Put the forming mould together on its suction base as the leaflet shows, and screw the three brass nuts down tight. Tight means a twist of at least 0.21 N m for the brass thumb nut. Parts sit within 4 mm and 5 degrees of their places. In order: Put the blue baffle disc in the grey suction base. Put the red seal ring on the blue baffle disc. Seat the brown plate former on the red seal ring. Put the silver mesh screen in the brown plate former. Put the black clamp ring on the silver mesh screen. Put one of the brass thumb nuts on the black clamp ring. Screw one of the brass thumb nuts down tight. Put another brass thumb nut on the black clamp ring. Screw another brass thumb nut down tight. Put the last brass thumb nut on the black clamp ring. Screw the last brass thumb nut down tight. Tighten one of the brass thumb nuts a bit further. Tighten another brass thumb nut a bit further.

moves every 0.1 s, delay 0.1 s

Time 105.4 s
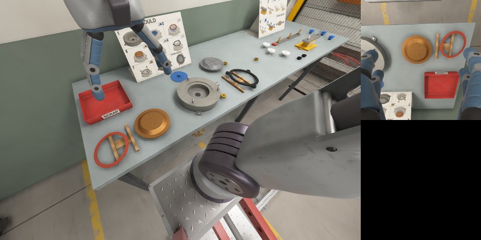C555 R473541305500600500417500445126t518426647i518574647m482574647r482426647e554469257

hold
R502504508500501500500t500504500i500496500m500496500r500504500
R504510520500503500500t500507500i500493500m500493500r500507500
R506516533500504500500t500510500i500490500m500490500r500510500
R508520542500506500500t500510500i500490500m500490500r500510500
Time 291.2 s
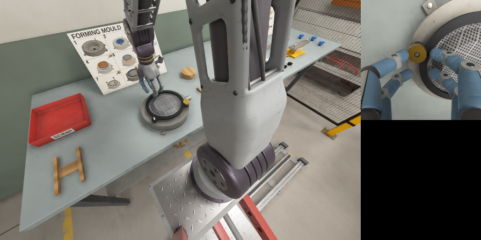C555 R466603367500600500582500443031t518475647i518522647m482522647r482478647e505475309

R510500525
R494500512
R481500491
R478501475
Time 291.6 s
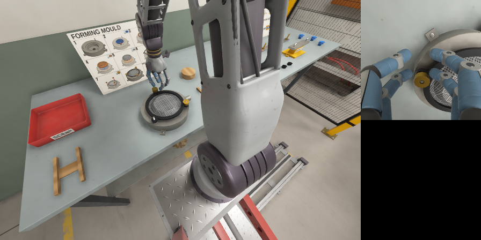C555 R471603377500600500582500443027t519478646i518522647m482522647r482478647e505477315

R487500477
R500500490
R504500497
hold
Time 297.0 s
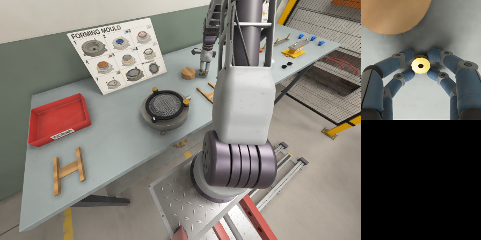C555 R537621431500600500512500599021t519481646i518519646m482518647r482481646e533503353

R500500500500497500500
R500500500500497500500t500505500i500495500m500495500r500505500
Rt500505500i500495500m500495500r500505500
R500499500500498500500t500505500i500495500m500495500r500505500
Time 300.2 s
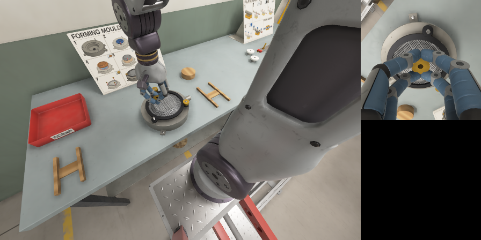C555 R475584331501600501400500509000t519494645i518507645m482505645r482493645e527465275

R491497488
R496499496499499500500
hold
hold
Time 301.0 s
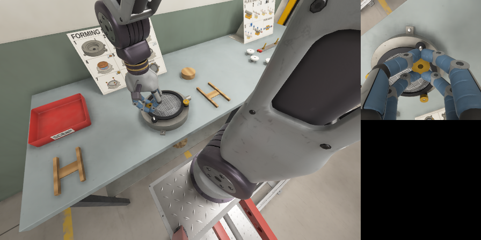C555 R471587325500600500400500491000t519494645i518507645m482505645r482493645e526465275

R500523501500486500500
R500521500500489500500
R500515500500494501500
R500510500500494501500
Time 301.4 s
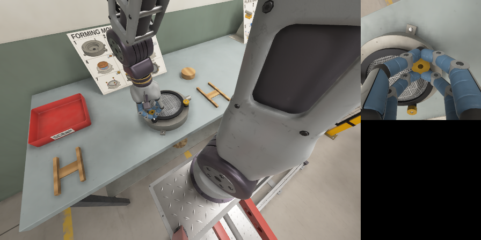C555 R471597325500600500404500471000t519494645i518507645m482505645r482493645e519466281

R500506500500476500500
R500503500501456499500
R500501500501447500500
R500502500500445500500
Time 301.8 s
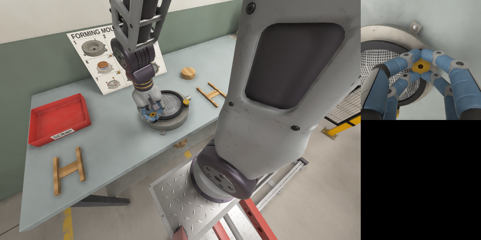C555 R471600325500600500421500439000t519494645i518507645m482505645r482493645e517466283

R500503500500445500500
R500503500501445500500
R500504500501444500500
R500503500500448500500
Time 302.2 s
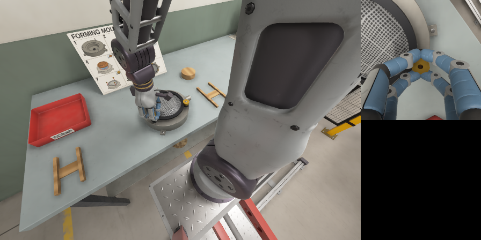C555 R471601325500600500491500400000t519494645i518507645m482505645r482493645e517466283

R500501500500468500500
R500500501501488500500
hold
hold
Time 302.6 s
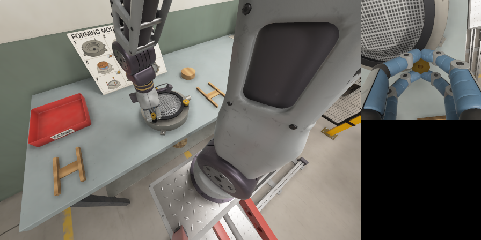C555 R471602325500600500540500409000t519494645i518507645m482505645r482493645e516466284

R500504501500493500500
R499506501500488500500
R499505501500498500500
R500501501500514500500
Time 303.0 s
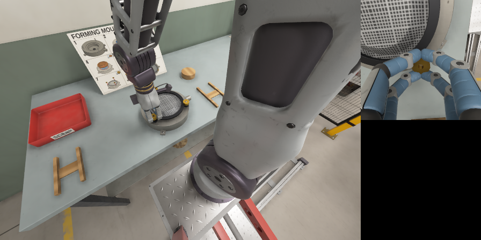C555 R471603325500600500549500413000t519495644i518507645m482505645r482495644e515467285

R500501501500533500500
R500501501500547500500
R500501501500552500500
R499501501500553501500
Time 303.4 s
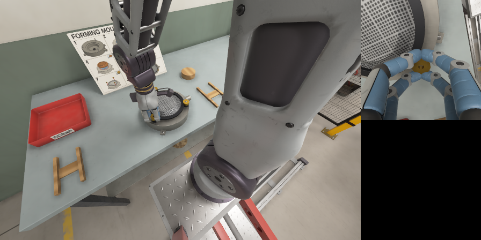C555 R471603325500600500509500400000t519495644i518506645m482505645r482495644e515467285

R499501501500554501500
R500501501500554500500
R500501501499554500500
R499501501499554501500
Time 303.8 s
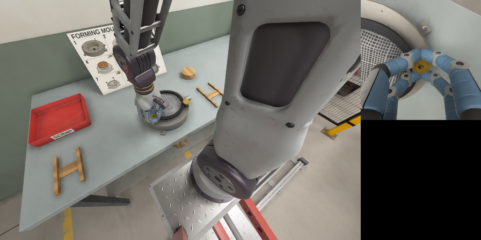C555 R471603325500600500436500423000t519495644i518506645m482505645r482495644e515467285

R499501501500554501500
R499501501500554500500
R499501501500554500500
R500501501500554500500
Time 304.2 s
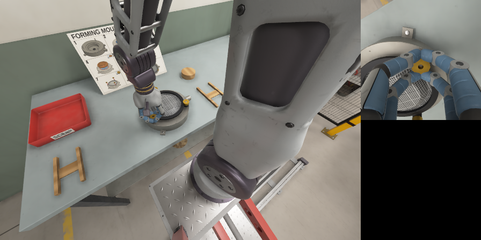C555 R471603325500600500400500492000t519495644i518506644m482504645r482495644e515467285

R500501501500554500500
R500501501500554501500
R499501501500554501500
R499501501499554500500
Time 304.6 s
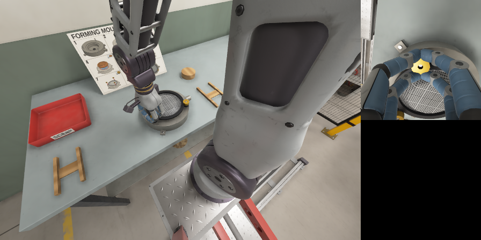C555 R471603325500600500424500565000t519495644i518505644m482504645r482495644e515467285

R500501501499553500500
R500501501500553501500
R499501500500554501500
R499501500500554500500
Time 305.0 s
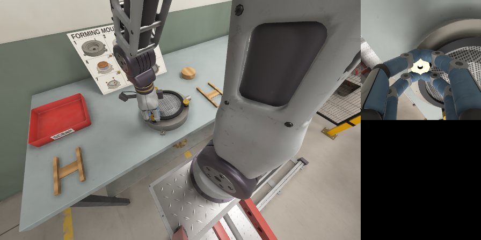C555 R471604325500600500493500600000t519495644i518505644m482504645r482494644e515467285

R499501501500554500500
R499501501500554500500
R499501501500554500500
R499501501500554501500
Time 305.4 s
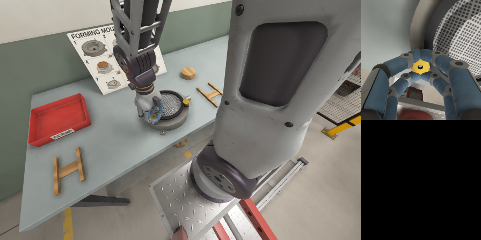C555 R471604325500600500566500575000t519495644i518505644m482504645r482495644e515467285

R499501501500554501500
R499501501500554500500
R498501501500554500500
R499501501500551500500
